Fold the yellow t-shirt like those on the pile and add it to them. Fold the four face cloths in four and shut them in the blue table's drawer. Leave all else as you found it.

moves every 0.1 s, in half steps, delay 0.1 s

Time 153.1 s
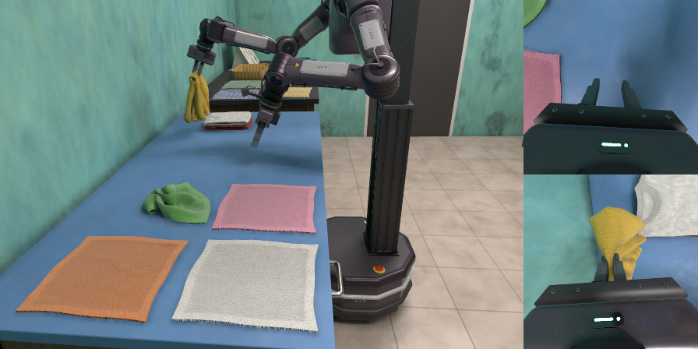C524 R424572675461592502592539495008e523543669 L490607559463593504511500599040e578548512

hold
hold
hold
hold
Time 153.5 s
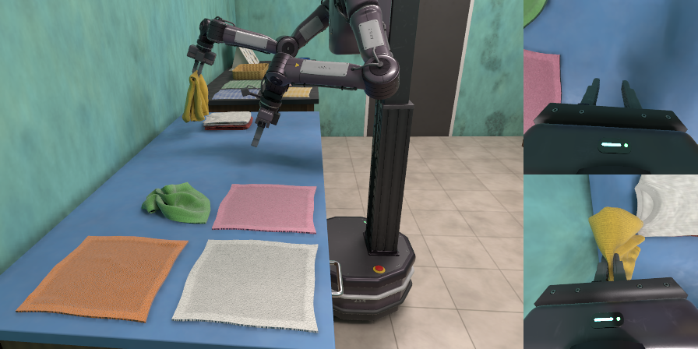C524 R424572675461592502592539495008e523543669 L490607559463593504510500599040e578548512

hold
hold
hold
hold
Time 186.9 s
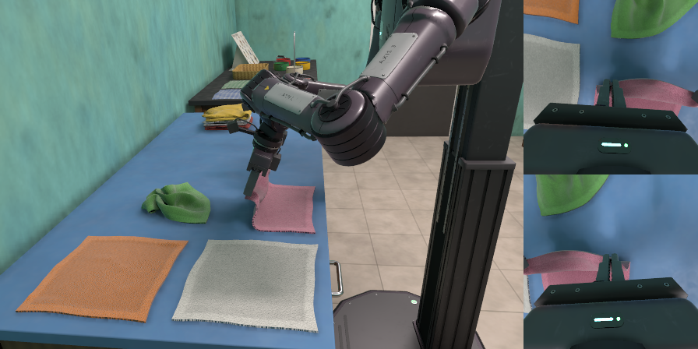C524 R495606511461592504510500600003e585571560 L489606468461592504510500600005e534544392

R537484496501500513500 L537486496501500513500
R536494494501500513500 L538496495501500513500e516496475
R537504493502500512500 L538506495502500512500e519490471
R537514493501500511500 L537514496502500512500e516484466
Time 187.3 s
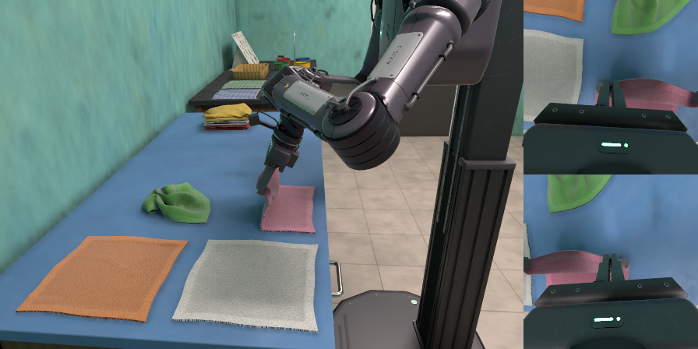C524 R503604510452587505510500600003e581563578 L497604467452588504510500600004e538543387

R537522493500498512500 L537520498501500513500e506470465
R537524493500498512500 L535520497502500512500
R535526497500500509500 L533522498501500511500
R536528494500500509500 L530522497501500511500
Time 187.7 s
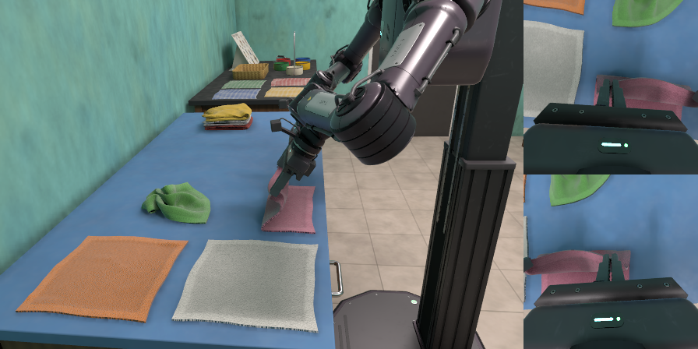C524 R511608508444583505510500600003e562546590 L505609466444583505509500600004e536535381

R534528495500500509500 L530522497503500510500
R533528498502500508500 L531522494503500510500
R536528499502500508500 L535526492501500511500
R532524500503500510500 L529526491499500510500
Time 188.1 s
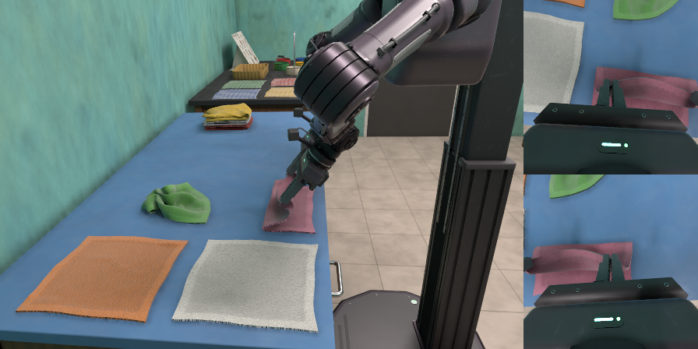C524 R517614507438578506510501600003e544534585 L511614465438578506509499600004e520522392

R519514501 L517514493
hold
L505500497500500500500
hold
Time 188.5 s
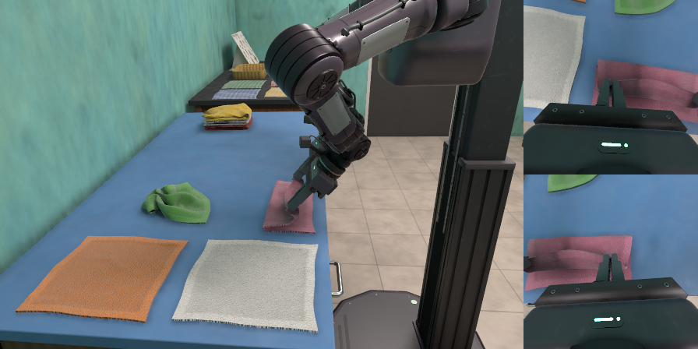C524 R520617507436576507510500600003e540532582 L514616464435576506509500600004e516520397

hold
hold
hold
L502500499
R502500499
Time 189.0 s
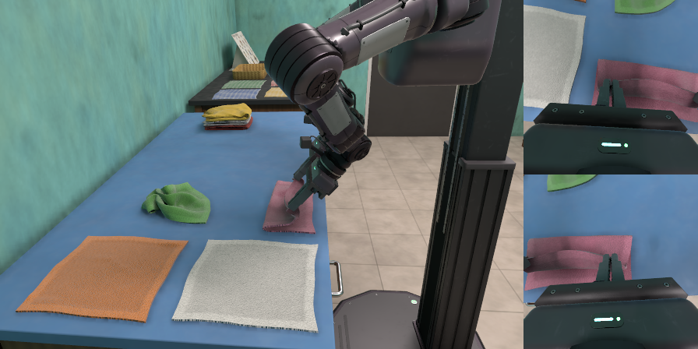C524 R520617507436576507510500600003e540532582 L514617464435576506509500600004e516520397

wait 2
R507504501499500503500 L509504500501500502500
R513510499499500507500 L515510498
R515514498502500508500 L517514498500500504500
R520514498502500508500 L520516496500500504500
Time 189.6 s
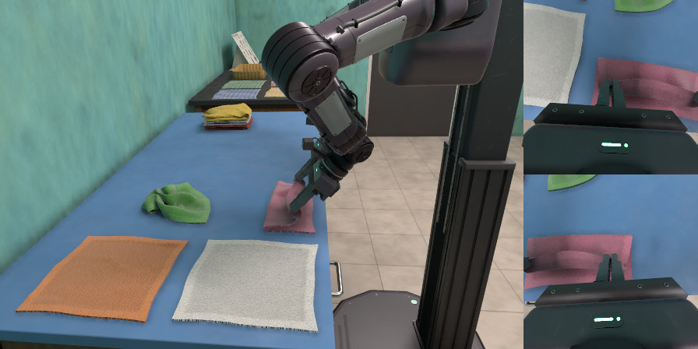C524 R522618507433574506509500600003e535531576 L515618464435575506509500600004e514520403

R522516499500500509500 L523516496500500504500
R521518500500500509500 L524516498500500504500
R522518499500500509500 L525518495498500505500
R522516499502500508500 L523516496498500505500
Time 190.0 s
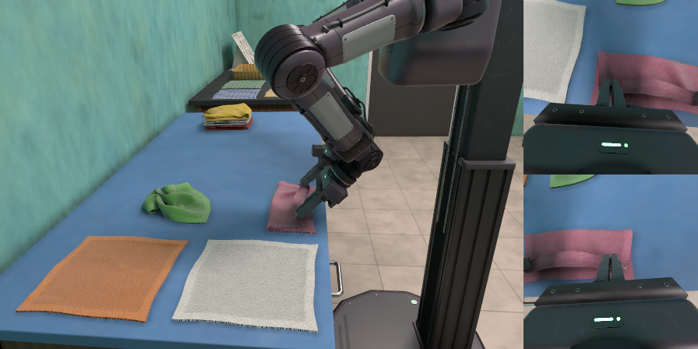C524 R526622507428569506509501600003e530530565 L520622463432573507509500600004e511522413

R518512499502500508500 L520512498500500504500
R515510498501500506500 L515510498502500504500
R508506498 L511506499
R504504500
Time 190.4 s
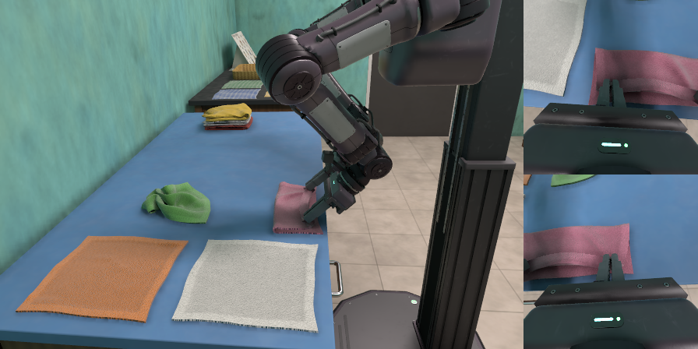C524 R529625506425565507509500600004e529533559 L524625463430571507510499600004e512526418

hold
hold
R502500504500500500510 L501500497500500500505
R501500506500502500512 L502500495498500501511
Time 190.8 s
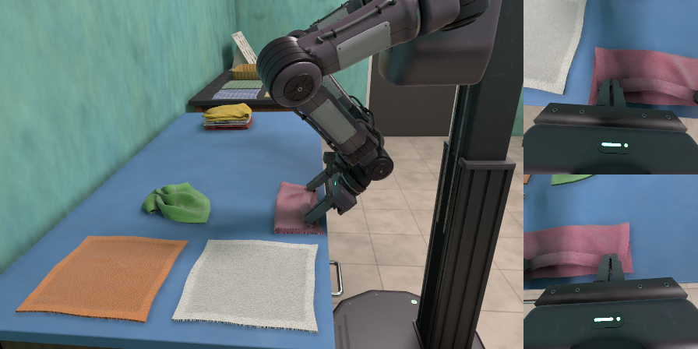C524 R529625506425565507509500600004e529532559 L524625463430571507509500600004e512526417

R500500509 L501500493
R501500511502500499520 L501500493500500500520
R500500509 L501500493
R502498508500500500509 L501500493499500498513
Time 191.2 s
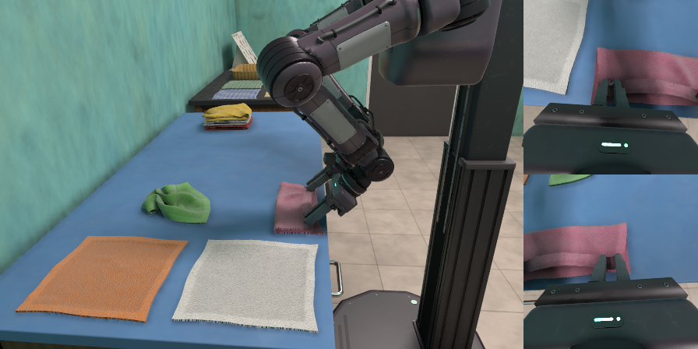C524 R529625508425566507510500600023e528532559 L524625461429570507510500600024e512526418

R502498508 L502498495
R503500505 L502498495498500501500
R502500504
hold
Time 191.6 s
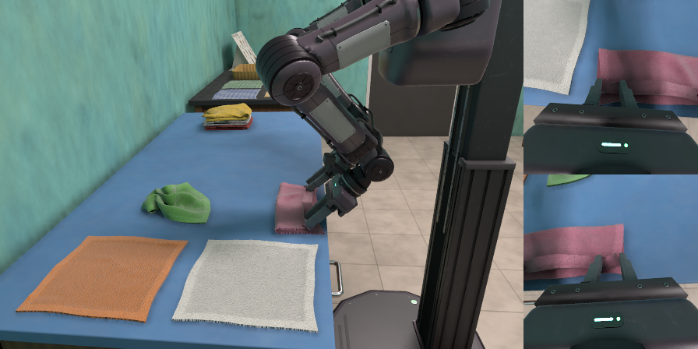C524 R529625510425565507510500600032e528531560 L524625460430571506510501600032e512526417

hold
R503498501 L502498499
R507490501502500495500 L504488498500500496500
R509480500500498488500 L507478496500502491500
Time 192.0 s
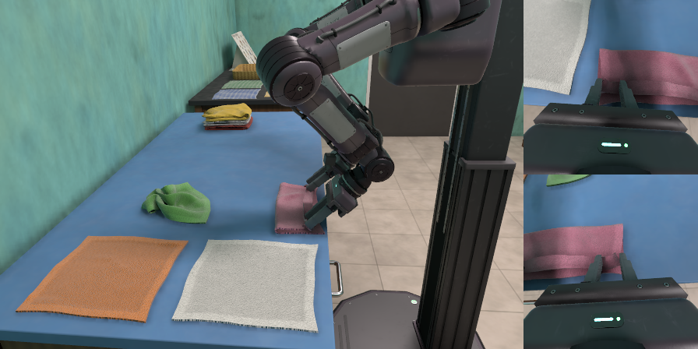C524 R530624510426567507510500600032e529531562 L524624460430572506510501600032e512525415

R505472497498496485500 L505470493499504487500
R502466495499496482500 L498464492498506485500
R496464493500496479500 L490462490498506483500
R491466491497496479500 L484466488498506483500e513442429
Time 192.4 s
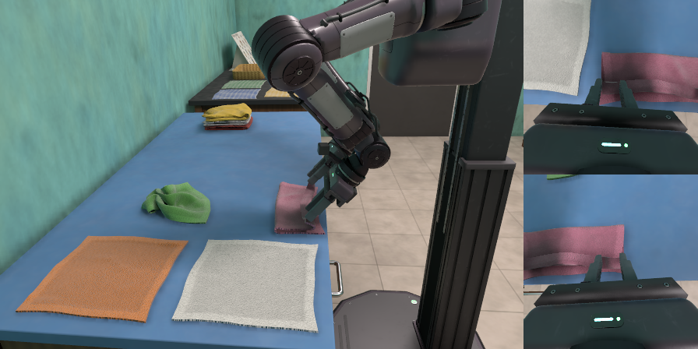C524 R530617509436577505507499600032e536530578 L523617458439579508514501599032e511514407

R484472493497496481500 L480472488498504483500e520454425
R484476491498496483500 L479478487497504486500e524470436
R482478492498496485500 L479482487498504488500e527476442
R479482495499496489500 L480486488499504489500e531484444
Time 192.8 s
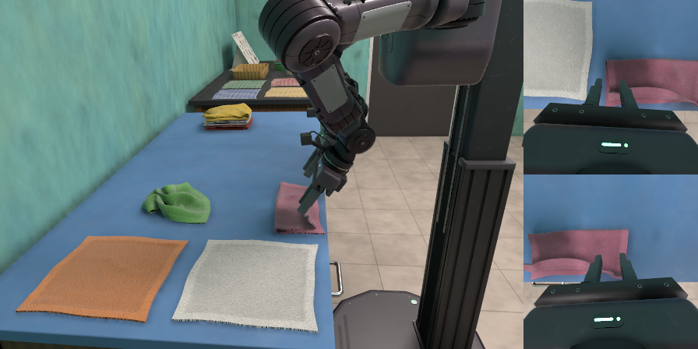C524 R526612507448585502504500600032e560543592 L518612455449586508517501599032e516507392

R478484494499496489500 L479488491499504489500e528490452
R477486492499496489500 L478490489499502489500e527496458
R478486494500498488500 L480490488499502489500e526498465
R482490501501500490500 L485490490500502491500e526500472
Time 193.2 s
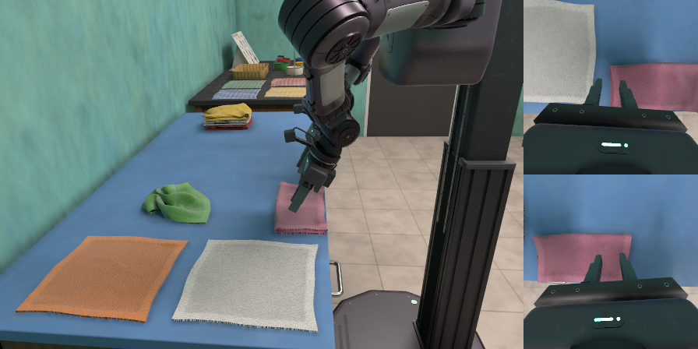C524 R522609505456590500500500600032e583558586 L513610453457590508520500598032e523505382

R492498507 L492494493e514500483
Re509500500 Le502500499
hold
hold
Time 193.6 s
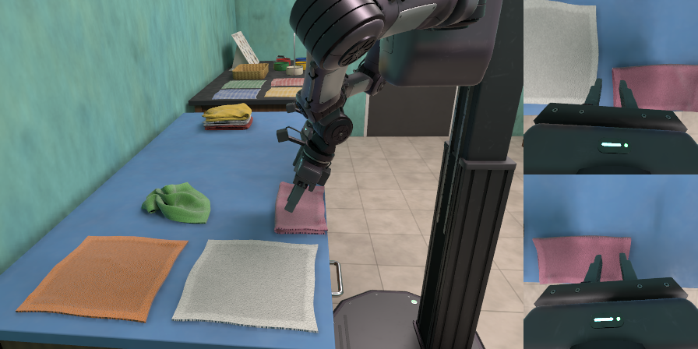C524 R520609506458591501501499600032e589561583 L512609452459591509520500598032e524505380

hold
B500502500
B499509500
B499519500
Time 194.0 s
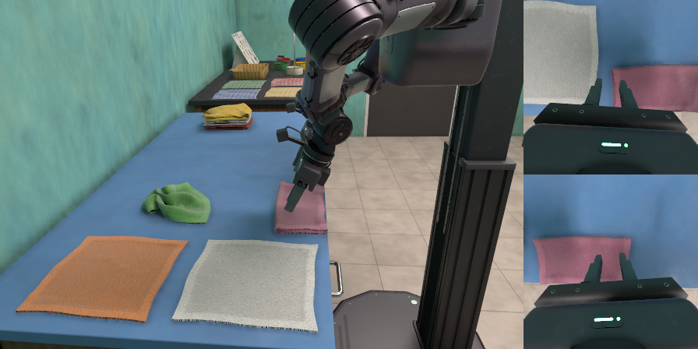C524 R520609505458591500501500600032e589561581 L512609451458591508520500598032e524505379

R502498495500500500500 L502500495500500500500 B498531500
R502498492 L501500493 B497541500
B496549500
B496554500
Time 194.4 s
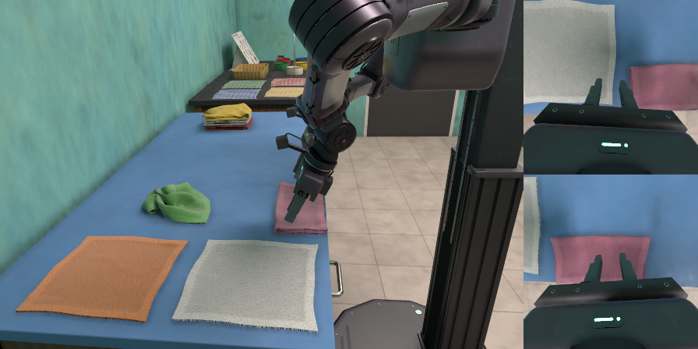C524 R520609488458591500501500600032e588561564 L511609434459591508520500598032e523505362

B496558500
B496559500
B496557500
B496553500
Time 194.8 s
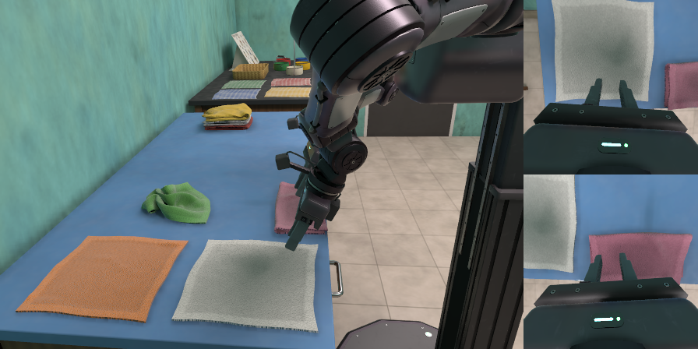C524 R519609462458591501501500600032e588561539 L510609408459591508520500598032e522505336

B497547500
B497539500
B498529500
B499518500
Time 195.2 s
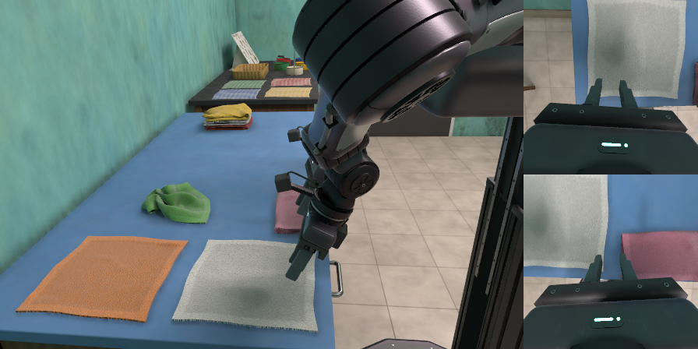C524 R518609444458591501501500600032e587561521 L510609389459591509520500598032e521505319

B500507500
hold
hold
hold
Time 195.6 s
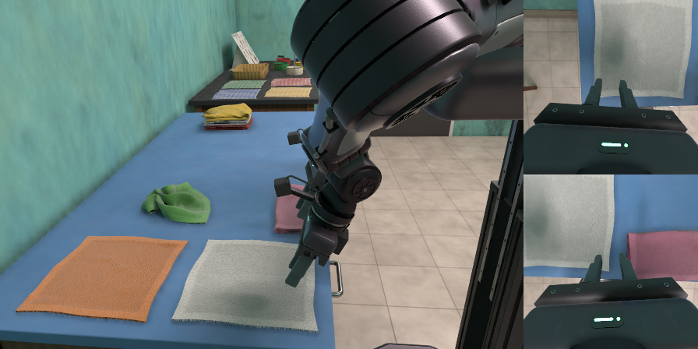C524 R518609443458591500501500600032e587561520 L509609389459591508520500598032e521505317

hold
hold
hold
hold
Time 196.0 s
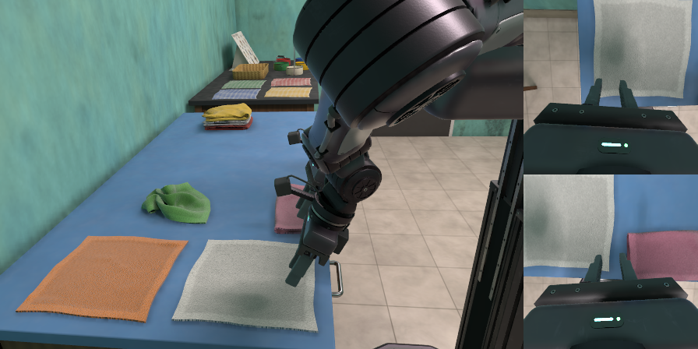C524 R518609442458591501501500600032e587561519 L510609388459591508520500598032e521505317

hold
R502500503502492499500 L487500501499498498500e504508495
R501500506503484496500 L471502498500498496500e511512487
R502500508503480496500 L461502496499498494500e509514488
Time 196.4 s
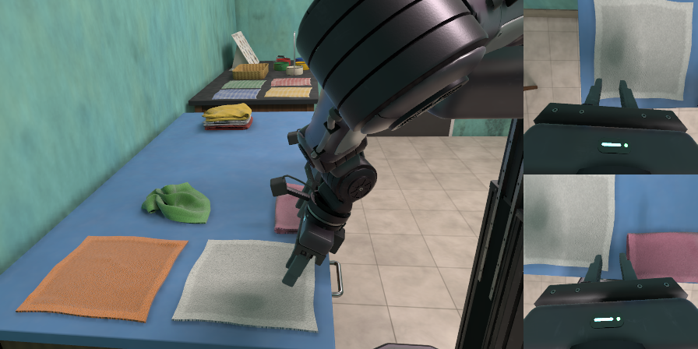C524 R518609443459591499495499600032e590562518 L506609388460591508519500598032e523507316

R503500510503478496500 L454502496498496492500e503514496
R501500511504474495500 L449504494500496491500e497502504
R502502512504472495503 L445504496500496491500
R501504513505470497500 L443502495498496492500
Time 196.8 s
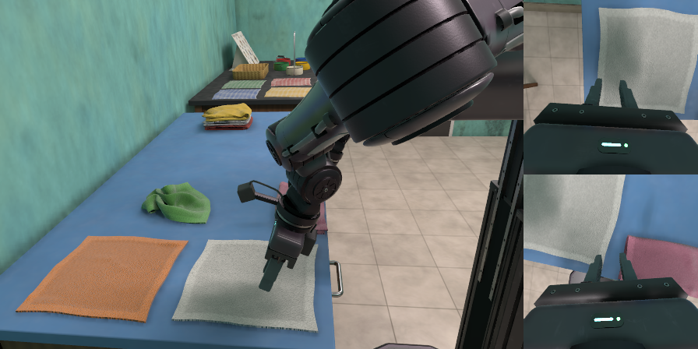C524 R518609446463593494476497597032e602566509 L495610387466594506516499599032e522508316

R501504513506470494500 L443504495498494492500
R502506515506468494500 L446504498498494492500
R504508516506466494500 L454502496498496492500
R504508516508466493500 L460500497499498494500
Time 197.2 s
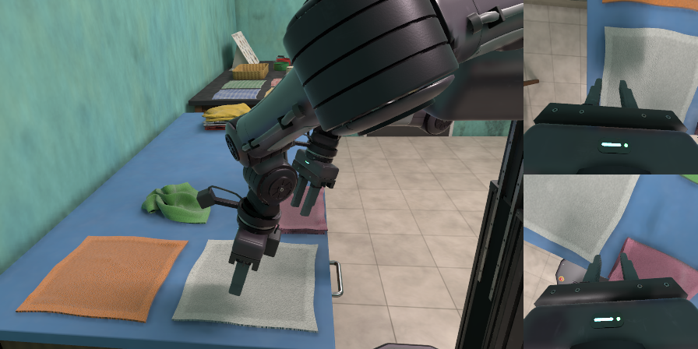C524 R518611449469594489452494588035e610570493 L483611386472596503512500599032e519507320

R503508514508466493500 L467502498500498496500
R502510512506464494500 L481500499e491494509
R502512512505466493500
R504508507504480495500e496496447 L501498502500500500500
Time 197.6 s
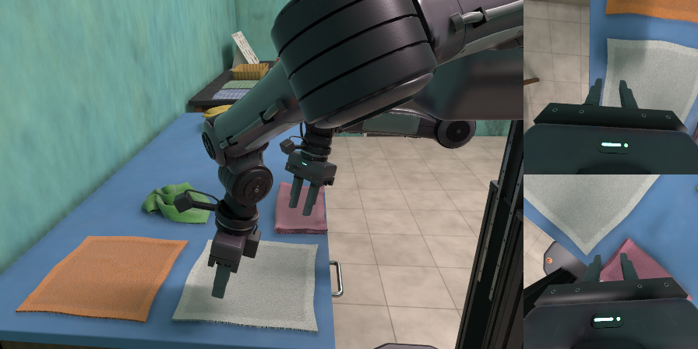C524 R518613452477596486430494571035e610571470 L478612386474596503512500599032e517507322

Re511496499
Re515496515 L503498501
Re513496511
Re513496511
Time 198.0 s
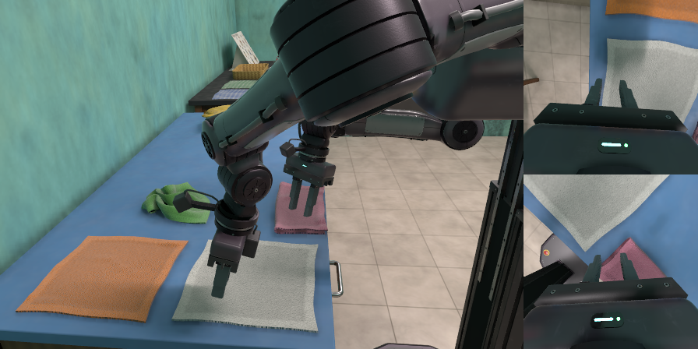C524 R518614452478597486428494569035e613570471 L478612385474597503512500599032e517507322

R501502502502494499500
R503508505503480498500e493498472
R503510510504474495500e490498465
R503504505503484496500e497498483
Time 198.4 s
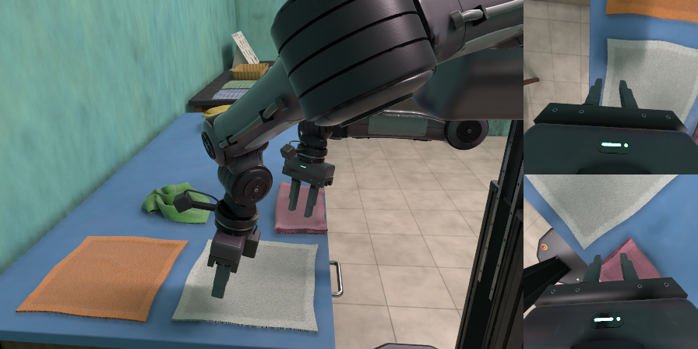C524 R519615453482597486420494560035e613570466 L478612385474597503512500599032e517507322

R501500502
Re510498515
hold
Re509500516
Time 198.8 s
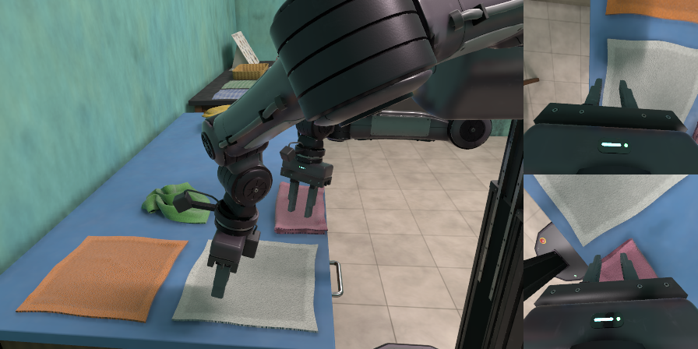C524 R519615453483598486419495558035e615569467 L478612385474597503512500599032e517507322

R502502503502492499500
R505510504503478498500
R504514507504470495500
R504514507506468494500
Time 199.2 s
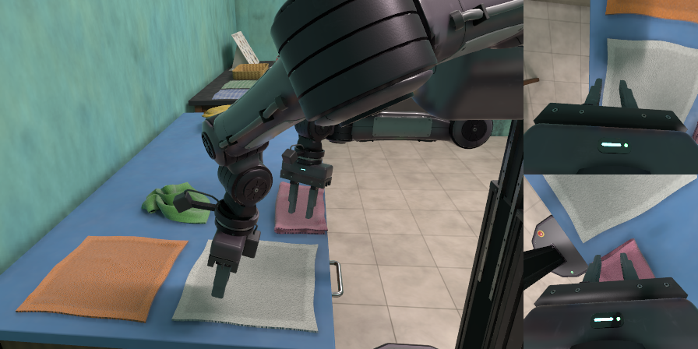C524 R519617454487598486411495546035e614569466 L478612385474597503512500599032e517507322

R503514505506468494503
R503514505504470495500
R505512504504474495500
R505512504504476495500
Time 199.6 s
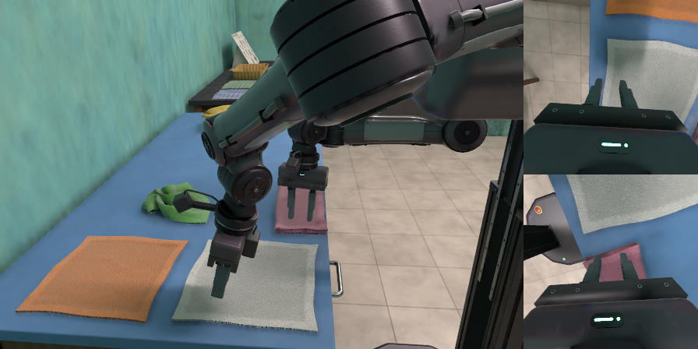C524 R519620455494599487403498525035e610570464 L478612385474597503512500599032e517507322

R504510503504476495500
R504510503503480496500
R504506503502486499500
hold
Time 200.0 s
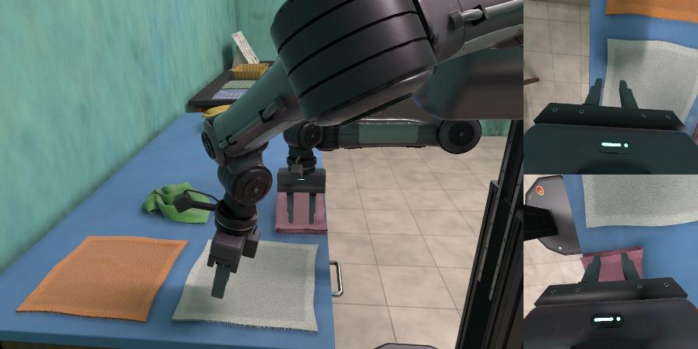C524 R520623455499599489401500510038e608571464 L478612385474597503512500599032e517507322

hold
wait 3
L502498503
hold
hold
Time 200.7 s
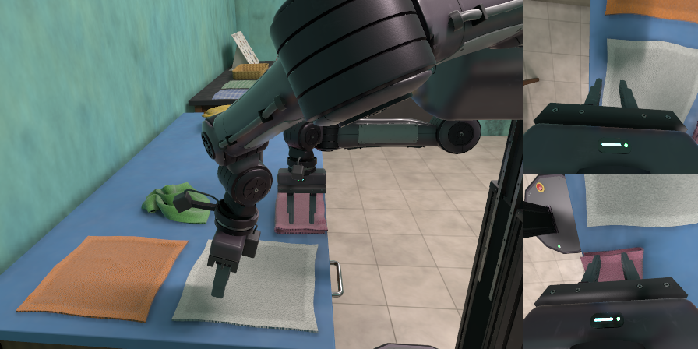C524 R520623455499599489400500510038e608571464 L478612386474597503512500599032e517507322

hold
R501506502
R505516504
R508524507
R508528507
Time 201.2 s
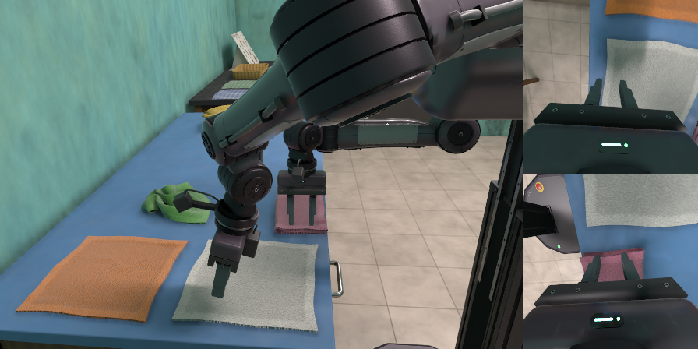C524 R520625456499599490400500510038e608571466 L478612386474597503512500599032e517507322

R507522505
R504512503
hold
R504506503
